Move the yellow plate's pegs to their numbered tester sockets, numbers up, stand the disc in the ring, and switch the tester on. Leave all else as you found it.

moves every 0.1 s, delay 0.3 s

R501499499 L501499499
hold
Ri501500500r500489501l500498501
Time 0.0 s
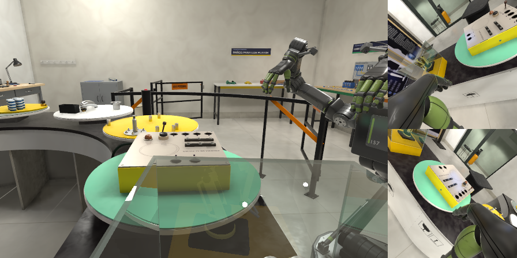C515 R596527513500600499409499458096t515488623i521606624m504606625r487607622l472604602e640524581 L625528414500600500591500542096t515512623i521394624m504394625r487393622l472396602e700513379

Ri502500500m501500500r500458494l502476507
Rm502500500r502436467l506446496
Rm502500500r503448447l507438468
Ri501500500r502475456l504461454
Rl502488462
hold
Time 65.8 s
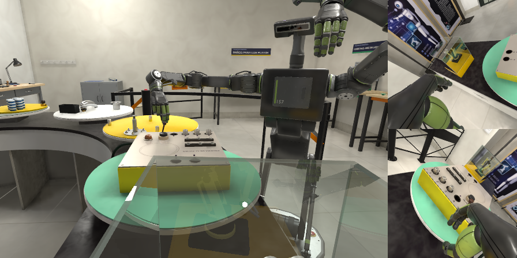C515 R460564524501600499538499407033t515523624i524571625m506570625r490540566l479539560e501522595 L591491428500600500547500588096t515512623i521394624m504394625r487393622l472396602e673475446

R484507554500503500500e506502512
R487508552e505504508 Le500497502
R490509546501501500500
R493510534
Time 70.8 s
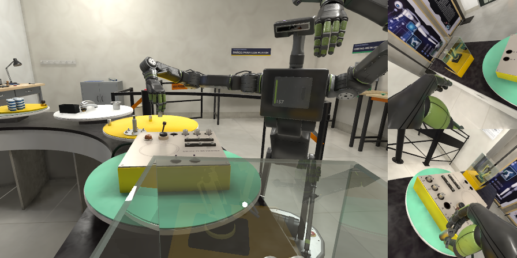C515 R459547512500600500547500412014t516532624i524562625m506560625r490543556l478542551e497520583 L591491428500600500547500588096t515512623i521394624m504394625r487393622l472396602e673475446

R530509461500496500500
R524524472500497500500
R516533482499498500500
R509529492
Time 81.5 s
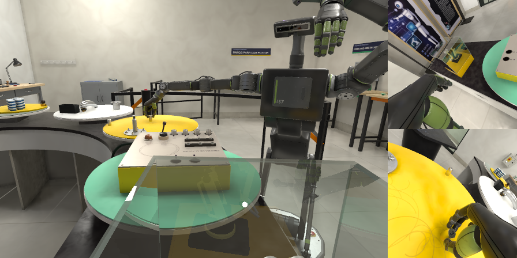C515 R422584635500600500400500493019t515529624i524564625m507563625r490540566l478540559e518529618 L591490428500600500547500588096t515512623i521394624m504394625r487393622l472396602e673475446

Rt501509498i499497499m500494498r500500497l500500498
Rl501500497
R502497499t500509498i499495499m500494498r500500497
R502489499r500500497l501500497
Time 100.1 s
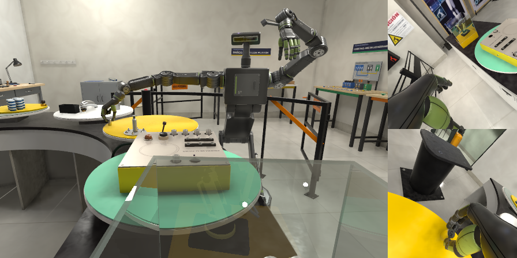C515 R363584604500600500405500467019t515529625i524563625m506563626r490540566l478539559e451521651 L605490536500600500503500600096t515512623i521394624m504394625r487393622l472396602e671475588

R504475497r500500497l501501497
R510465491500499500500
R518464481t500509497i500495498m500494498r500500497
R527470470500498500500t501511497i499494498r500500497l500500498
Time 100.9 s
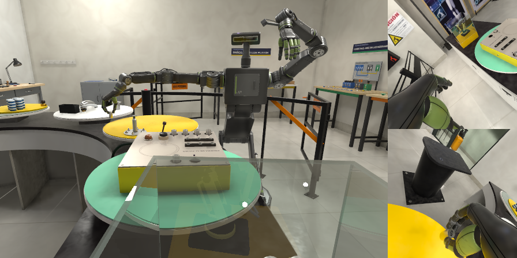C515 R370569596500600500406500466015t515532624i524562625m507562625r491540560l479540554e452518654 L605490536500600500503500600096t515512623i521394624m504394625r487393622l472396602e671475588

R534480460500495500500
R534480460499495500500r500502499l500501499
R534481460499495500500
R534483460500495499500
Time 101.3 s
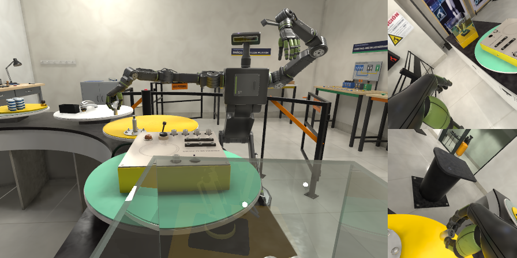C515 R384560579500600500408500460015t515532624i523562625m507562625r490541557l479541552e451519651 L605491536500600500503500600096t515512623i521394624m504394625r487393622l472396602e671475588

R535485459500495499500
R535487458500495500500
R535489458500495500500e505503466
R536490459500495500500
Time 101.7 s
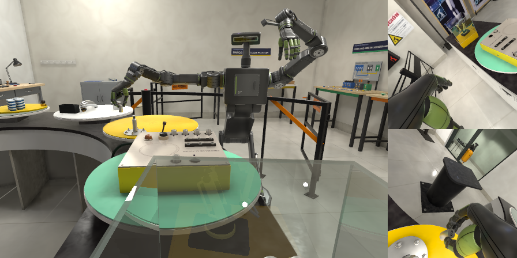C515 R398552561500600500411500453015t515532624i523562625m507562625r490543556l478542551e451523641 L605491535500600500503500600096t515512623i521394624m504394625r487393622l472396602e671475588

R536490459500495500500
R536491459500495500500
R535491458499496500500
R535491458499496500500
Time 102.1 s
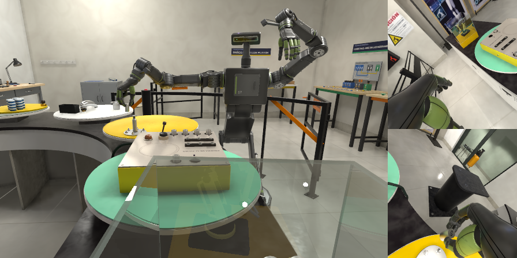C515 R413548543500600500415500447015t515532624i523562625m507562625r490543556l478542551e454524626 L605491535500600500503500600096t515512623i521394624m504394625r487393622l472396602e671475588

R534491460500496501500
R531491465500497501500
R525492472500498500500
R517494481
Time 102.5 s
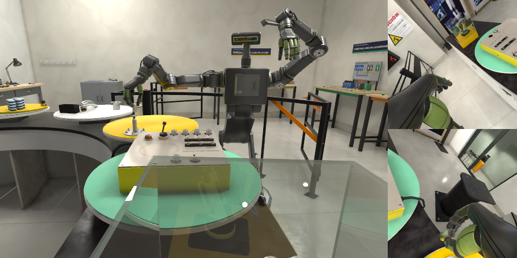C515 R428545524501600500419500442015t515532624i523562625m507562625r490543556l478542551e460525610 L605491535500600500503500600096t515512623i521394624m504394625r487393622l472396602e671475588

R510496490499499500500
hold
R502498501
hold
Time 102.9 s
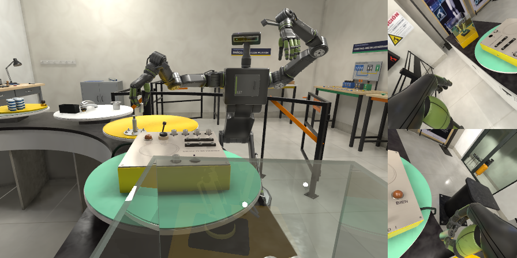C515 R439542511500600501421501439015t515532624i523562625m507562625r490543556l478542551e468522598 L605491535500600500503500600096t515512623i521394624m504394625r487393622l472396602e671475588

Rt500512497
B502501501
B508503503
B517506506
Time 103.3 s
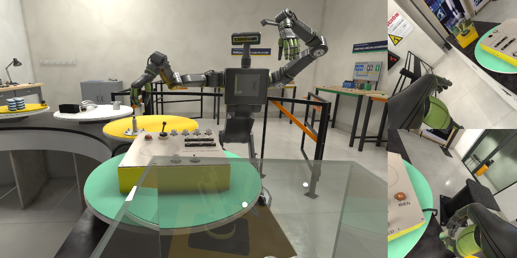C515 R439542510500600500421500438015t515532624i523562625m507562625r490543556l478542551e469522597 L605490536500600500504500600096t515512623i521394624m504394625r487393622l472396602e671475588

B526510510
B535514513
B542516515
B547518517
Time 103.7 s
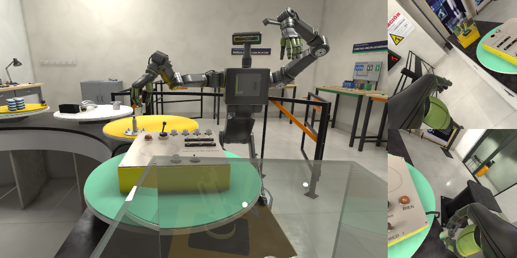C515 R443542505501600499422500437015t515532624i523562625m507562625r490543556l478542551e471522592 L608490532500600499502501600096t515512623i521394624m504394625r487393622l472396602e672475585

B551520520
B554522521
B556522521
B556522521
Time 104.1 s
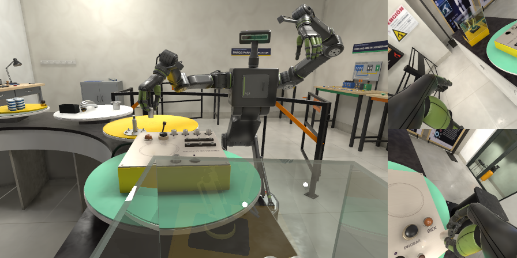C515 R457542478500600500425500434015t515532624i523562625m507562625r490543556l478542551e480522570 L621491513500600500497500600096t515512623i521394624m504394625r487393622l472396602e682475572

B554521520
B550520519
B545518517
B540516515
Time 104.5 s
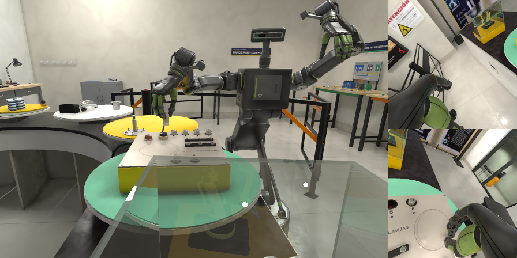C515 R478542446500600500430500429015t515532624i523562625m507562625r490543556l478542551e494522540 L639491492500600500491500600096t515512623i521394624m504394625r487393622l472396602e696475554

B533513512
B525509509
B516506506
hold
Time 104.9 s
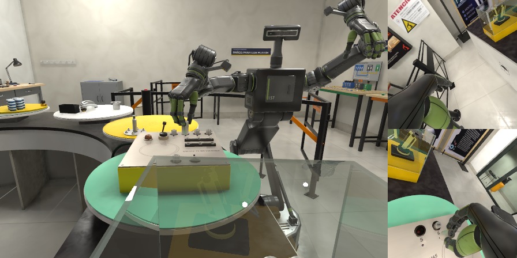C515 R495542422500600500433500426015t515532624i523562625m507562625r490543556l478542551e507522516 L654491476500600500486500599096t515512623i521394624m504394625r487393622l472396602e708475540

hold
hold
hold
hold
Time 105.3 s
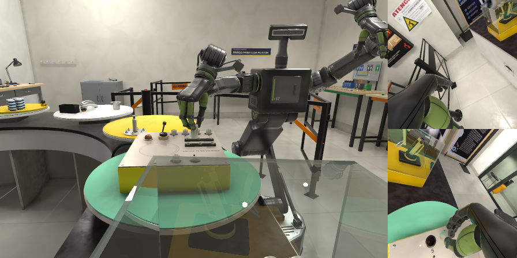C515 R501542415500600500434500425015t515532624i523562625m507562625r490543556l478542551e512522506 L659491471500600500485500599096t515512623i521394624m504394625r487393622l472396602e713475535

hold
hold
hold
hold
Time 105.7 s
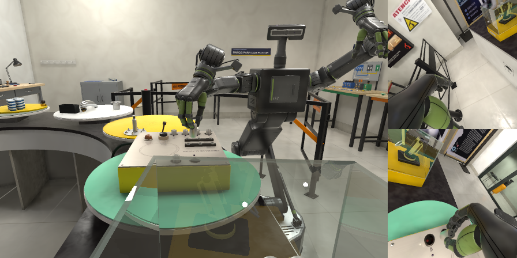C515 R500542416500600500434500425015t515532624i523562625m507562625r490543556l478542551e513522506 L658491471500600500485500599096t515512623i521394624m504394625r487393622l472396602e713475535

hold
R502506501
R503515500
R504524501
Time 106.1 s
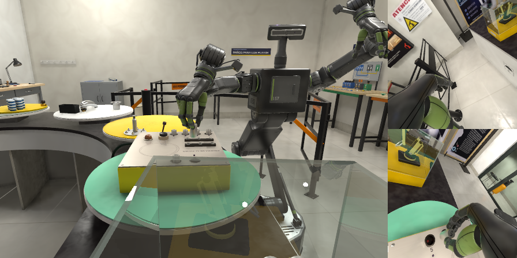C515 R500542416500600500434500425015t515532624i523562625m507562625r490543556l478542551e513522506 L658490471500600500485500599096t515512623i521394624m504394625r487393622l472396602e713475535

R503528501
R502525501
R502516501
R502507502
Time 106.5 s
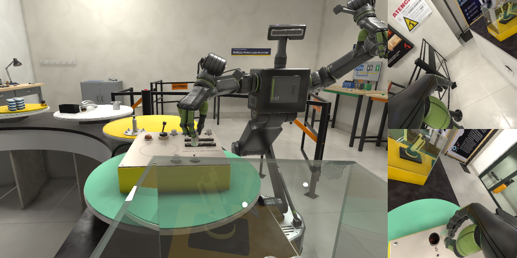C515 R501550415500600500434500425015t515532624i523562625m507562625r490543556l478542551e512526507 L658491471500600500485500599096t515512623i521394624m504394625r487393622l472396602e713475535

hold
hold
hold
R501500500
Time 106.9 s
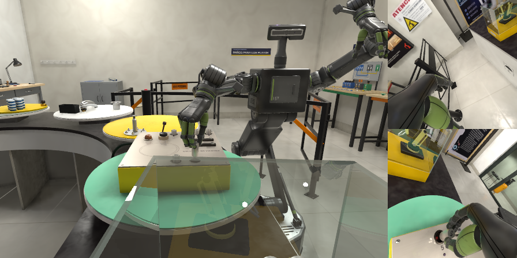C515 R501557415500600500434500425015t515532624i523562625m507562625r490543556l478542551e511530509 L658491471500600500485500599096t515512623i521394624m504394625r487393622l472396602e713475535

R501504500
R501508500
R501510501
R501511502
R501512502
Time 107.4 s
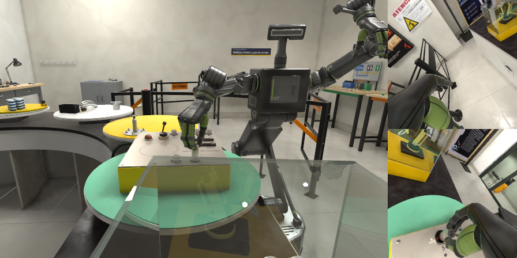C515 R502559415500600500434500425015t515532624i523562625m507562625r490543556l478542551e511530509 L658491471500600500485500599096t515512623i521394624m504394625r487393622l472396602e713475535

R501511501
R501509501
R501505501
hold
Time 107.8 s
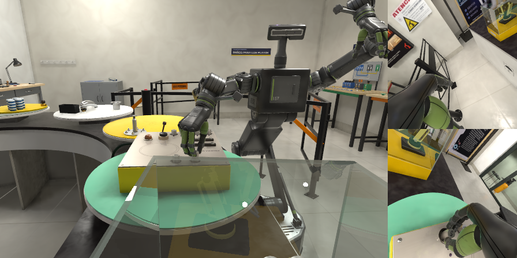C515 R502565415500600500434500425015t515532624i523562625m507562625r490543556l478542551e510533509 L658491471500600500485500599096t515512623i521394624m504394625r487393622l472396602e713475535

hold
Rt501509497i500496499m499495498
Rt500503499i500499499m500498499
Rt500499500i500501500m500501500
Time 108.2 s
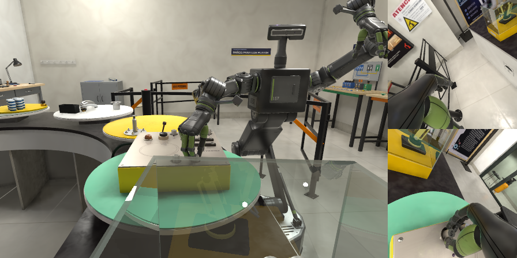C515 R502567415500600500434500425015t515532624i523562625m507562625r490543556l478542551e510534510 L658491471500600500485500599096t515512623i521394624m504394625r487393622l472396602e713475535

Rt500497500i500503500m501503500
Rt500495500i500505500m500505500
Rt500492500i500508500m500507500r500500503l500499503
Rt500494500i500505500r500499504
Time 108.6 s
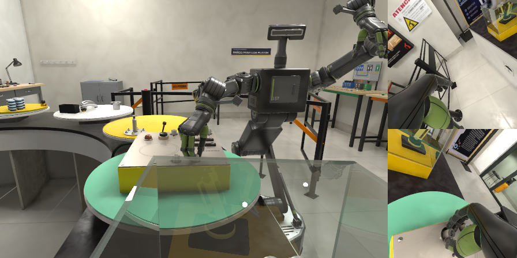C515 R501567415500600500434500425017t515531624i524563625m507563625r490543556l478542551e510534510 L658491471500600500485500599096t515512623i521394624m504394625r487393622l472396602e713475535

Ri500503501r500498507l501498506
Rr500499504l500499503
Rr500501504
R501496502r500500502l500500502
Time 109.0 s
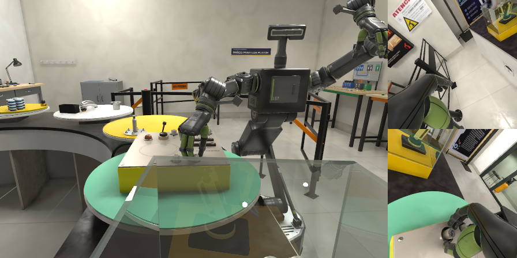C515 R502567415500600500434500425031t514524624i524570625m507570625r490542559l478541553e510534510 L658491471500600500485500599096t515512623i521394624m504394625r487393622l472396602e713475535

R500490502r500500502
R499482504
R490479513r500499501l500500502
R480480525r500499501
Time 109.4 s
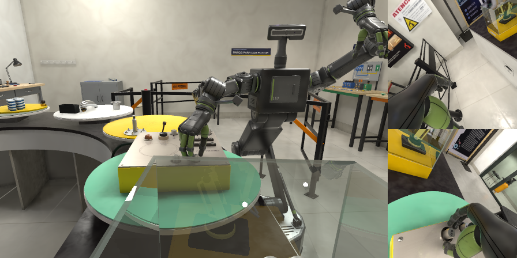C515 R502567415500600500434500425032t514523624i524570626m507571625r490541564l478539557e510534510 L658491471500600500485500599096t515512623i521394624m504394625r487393622l472396602e713475535

R471486536500499500500e471493532
R466491542r500500501l501500501
R464494544500499500500
R465494543500499500500
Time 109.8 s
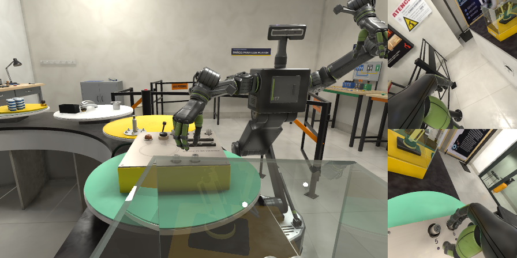C515 R496559422500600500434500425032t514523624i524570626m507571625r490540565l478539559e506532514 L658491471500600500485500599096t515512623i521394624m504394625r487393622l472396602e713475535

R467494543501498500500
R467493544
R468493545
R468494546500499500500
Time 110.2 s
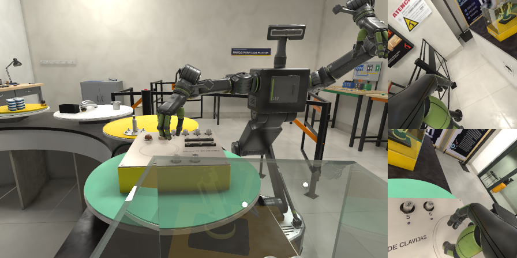C515 R480557440500600499435499424032t514523624i524570626m507571625r490540566l479539560e493528532 L658490471500600500485500599096t515512623i521394624m504394625r487393622l472396602e713475535

R469496547500498500500
R470498547500498499500
R471498547e500480544
R472498548500499500500e502484541
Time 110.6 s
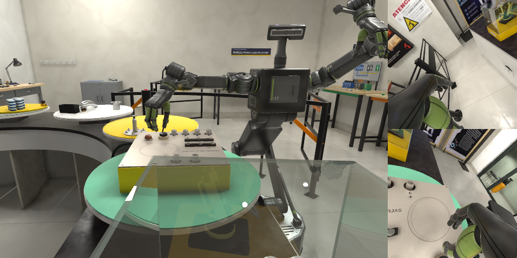C515 R465555459500600500437500422032t514523624i524570626m507571625r490540566l479539560e486521552 L658491471500600500485500599096t515512623i521394624m504394625r487393622l472396602e713475535

R473498549500498500500
R473498549
R473499549501499500500
R474499549501499500500
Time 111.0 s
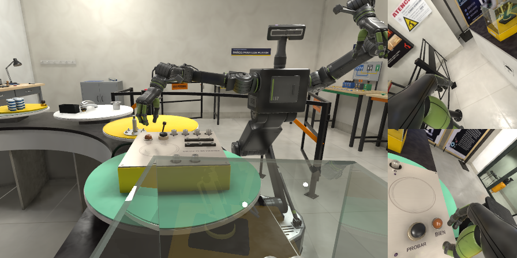C515 R452555479500600499439499421032t514523624i524570626m507571625r490540566l479539560e486511571 L658490471500600500485500599096t515512623i521394624m504394625r487393622l472396602e713475535

R475498550500499500500
R476498550500498500500
R476498550
R477499551
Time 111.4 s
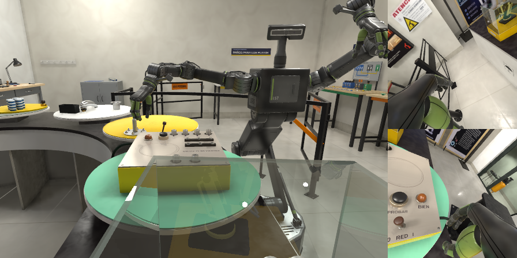C515 R440555500500600500440500420032t514523624i524570626m507571625r490540566l479539560e489507587 L658490471500600500485500599096t515512623i521394624m504394625r487393622l472396602e713475535

R478498551500499500500
R479498551
R480499551501499500500
R481499552501498500500
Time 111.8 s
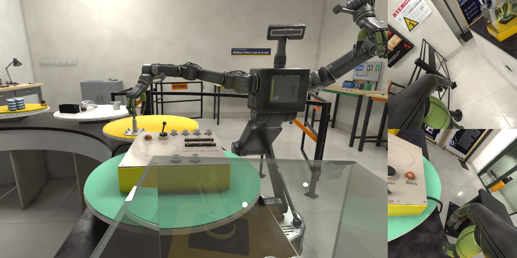C515 R430555522500600500442500419032t514523624i524570626m507571625r490540566l479539560e493509598 L658490472500600500485500599096t515512623i521394624m504394625r487393622l472396602e713475535

R482498552
R482498551
R484499546
R487501539500499500500
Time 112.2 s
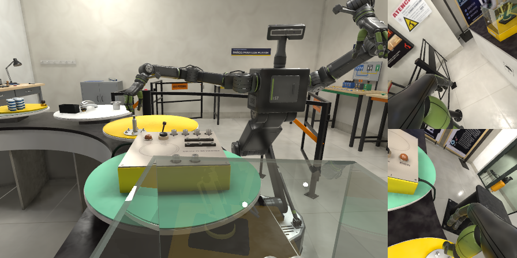C515 R421555544500600500444500417032t514523624i524570626m507571625r490540566l479539560e495514606 L658490472500600500485500599096t515512623i521394624m504394625r487393622l472396602e713475535

R492506526
R496510512
R499507503
R501501499
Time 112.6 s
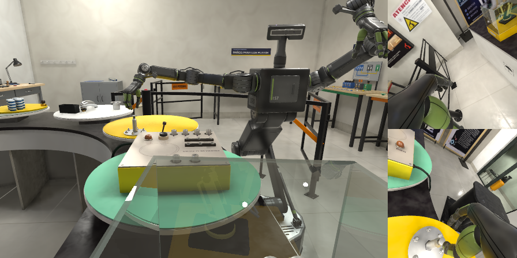C515 R414556563500600499445499417032t514523624i524570626m507571625r490540566l479539560e496517608 L658490472500600500485500599096t515512623i521394624m504394625r487393622l472396602e713475535

hold
hold
hold
hold
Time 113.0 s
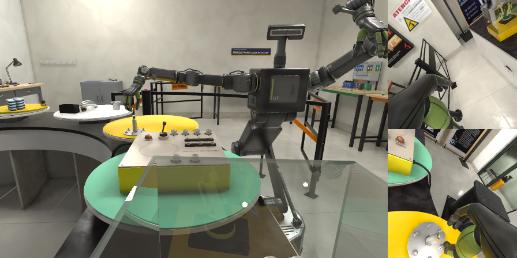C515 R413559565500600499445500417032t514523624i524570626m507571625r490540566l479539560e496519607 L658490472500600500485500599096t515512623i521394624m504394625r487393622l472396602e713475535

R501499498
hold
R501499498
hold
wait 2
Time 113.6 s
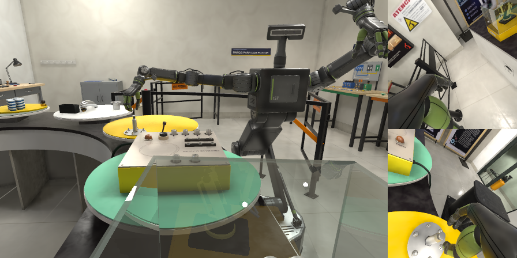C515 R413559565500600500445500417032t514523624i524570626m507571625r490540566l479539560e496519607 L658490472500600500485500599096t515512623i521394624m504394625r487393622l472396602e713475535

R502505499
R503511499
R503518499
R503522500
R502524500
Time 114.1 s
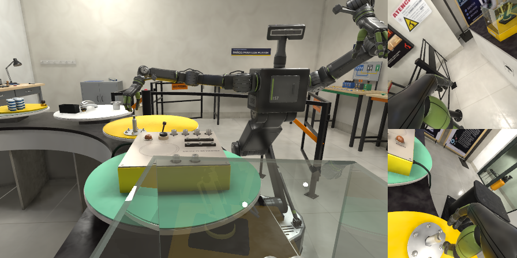C515 R413560564500600500445500417032t514523624i524570626m507571625r490540566l479539560e496520607 L658490472500600500485500599096t515512623i521394624m504394625r487393622l472396602e713475535

R502523500
R502517499
R502511499
R501505500
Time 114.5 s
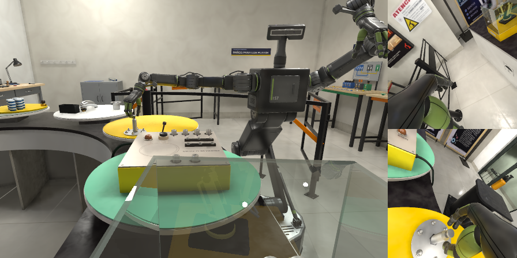C515 R414569564500600500445500417032t514523624i524570626m507571625r490540566l479539560e497525608 L658490472500600500485500599096t515512623i521394624m504394625r487393622l472396602e713475535

hold
hold
hold
Rt501510500i500494500m500489500
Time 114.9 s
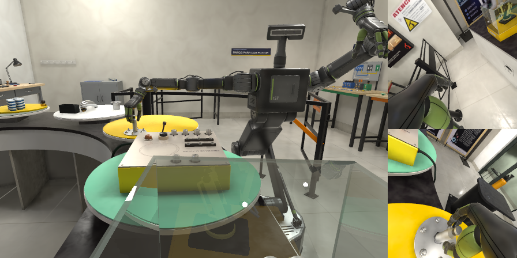C515 R414575564500600500445500417032t514523624i524570626m507571625r490540566l479539560e497528609 L658490472500600500485500599096t515512623i521394624m504394625r487393622l472396602e713475535

hold
Rt500506500i500494500m500495500
Rt500500501i500494499m499501499
Rt501511497i499494498m499493497r500500499l500500499
Rt502524491i498489496m499486494r500500497l500500497
